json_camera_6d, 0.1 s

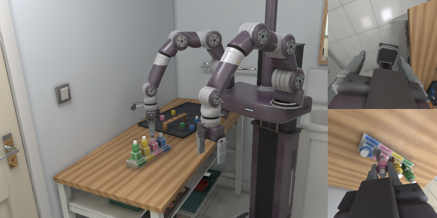R -59 117 1554, 4 95 32, 3 32 -95, 31. L 173 169 1121, 5 94 32, -58 -24 78, 94. Base. Camera 742, -5 -94 -32
{"right": {"position": [-0.059, 0.117, 1.554], "rotation": [0.999, -0.050, 0.014, 0.029, 0.317, -0.948], "gripper": 0.031}, "left": {"position": [0.173, 0.169, 1.121], "rotation": [-0.816, 0.228, -0.532, -0.576, -0.235, 0.783], "gripper": 0.094}, "base": [0.000, 0.000, 0.000]}

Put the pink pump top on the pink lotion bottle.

{"right": {"position": [-0.059, 0.120, 1.554], "rotation": [0.999, -0.050, 0.014, 0.029, 0.317, -0.948], "gripper": 0.021}, "left": {"position": [0.173, 0.168, 1.121], "rotation": [-0.816, 0.228, -0.532, -0.576, -0.235, 0.783], "gripper": 0.094}, "base": [0.000, 0.000, 0.000]}
